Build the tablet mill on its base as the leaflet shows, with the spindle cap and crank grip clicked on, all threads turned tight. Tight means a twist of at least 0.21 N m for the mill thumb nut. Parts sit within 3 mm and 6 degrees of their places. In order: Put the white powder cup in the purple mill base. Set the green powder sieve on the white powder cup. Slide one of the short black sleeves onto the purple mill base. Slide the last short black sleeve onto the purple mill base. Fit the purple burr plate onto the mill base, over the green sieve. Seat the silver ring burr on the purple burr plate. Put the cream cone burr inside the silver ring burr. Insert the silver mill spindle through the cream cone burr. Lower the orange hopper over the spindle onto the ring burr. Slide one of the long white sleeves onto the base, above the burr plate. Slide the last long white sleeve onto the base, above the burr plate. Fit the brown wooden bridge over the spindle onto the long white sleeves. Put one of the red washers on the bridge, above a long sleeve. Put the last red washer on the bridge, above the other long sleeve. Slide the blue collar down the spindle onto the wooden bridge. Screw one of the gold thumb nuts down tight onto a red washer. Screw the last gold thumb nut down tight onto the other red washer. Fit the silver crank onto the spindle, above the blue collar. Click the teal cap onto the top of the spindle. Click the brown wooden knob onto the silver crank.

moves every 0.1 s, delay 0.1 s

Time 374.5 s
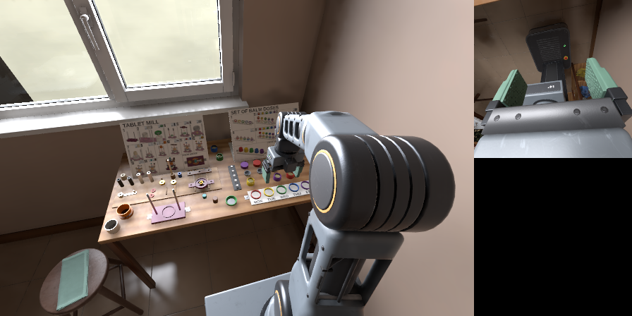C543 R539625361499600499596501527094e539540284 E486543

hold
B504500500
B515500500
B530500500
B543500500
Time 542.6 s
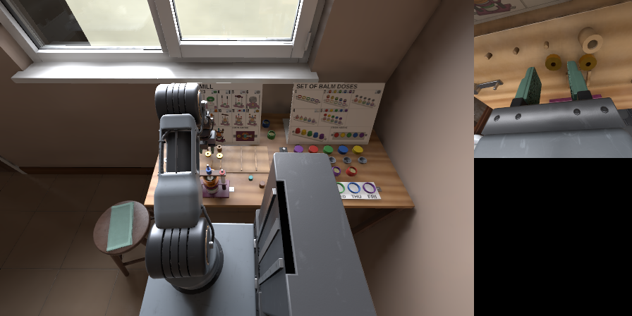C555 R466693397500600499600500501044e472578342 E411554

R500513500500493500500
R500516501500494500500
R500516500500496500500
R500512500
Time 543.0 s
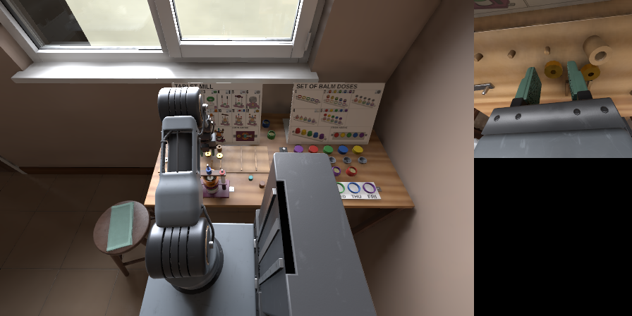C555 R466699397500600499599501511044e471582344 E411554

R500507499
R500502500
hold
R500500500500500500476
hold
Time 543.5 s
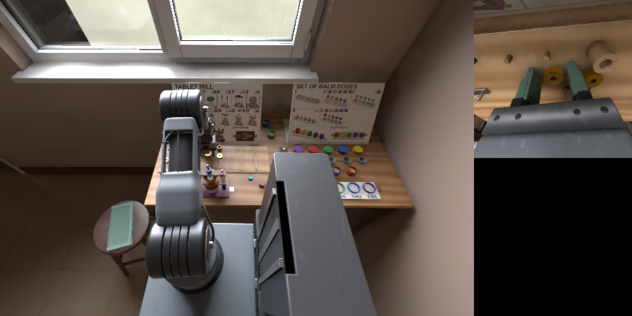C555 R466701397500600499599500511044e471584345 E411554

hold
hold
hold
hold
hold
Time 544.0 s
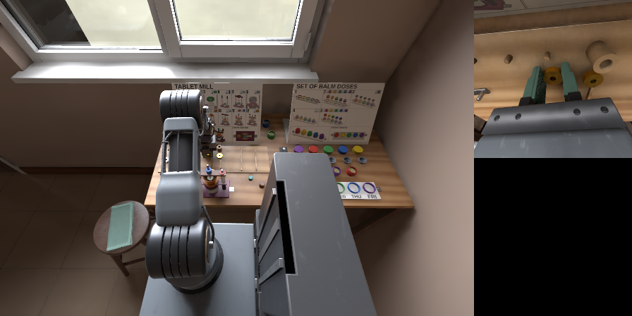C555 R466701397500600499599500511027e471584345 E411554

hold
hold
R500500500500500500490
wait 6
R501487499500499500500
R502474496500497500500
R506462488500489500500
R510457479500480500500
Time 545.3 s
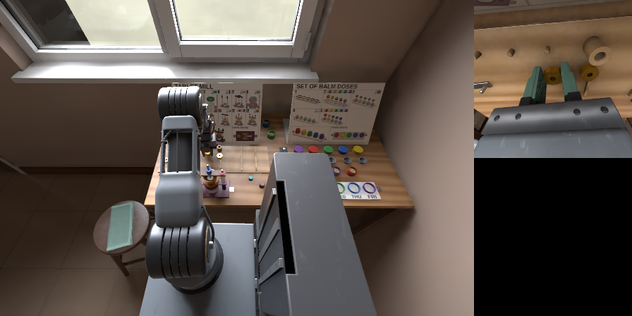C555 R467698396500600499599501512027e472580343 E411554

R513456472500474500500
R515459468500471500500
R516461466499469500500
R516463466499469499500
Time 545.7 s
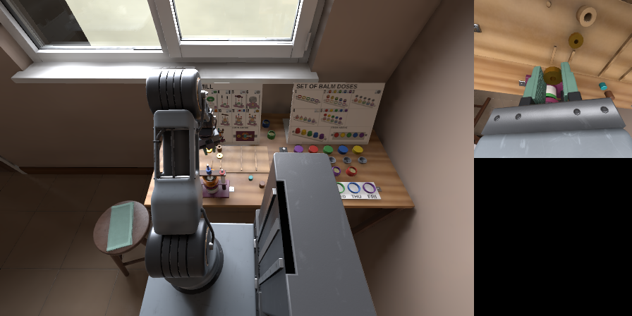C555 R472678385499600500589501546027e475562332 E411554

R516463466499469499500
R516464466499468500500
R516464465499468500500
R516465465500469500500
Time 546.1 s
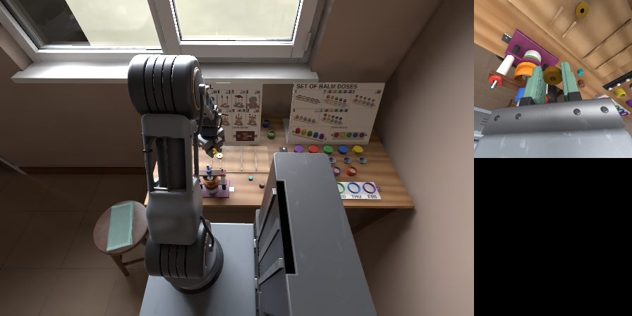C555 R479662371500600500559501581027e479548316 E411554

R516470466500469500500
R515479468499470499500
R512496473499475499500
R509513480499481500500
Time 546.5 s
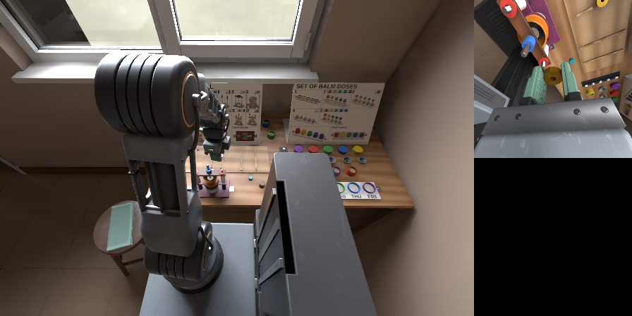C555 R486651359499600500523500597027e480539299 E411554

R506522489500489500500
R503522495500495500500
R500513498
hold
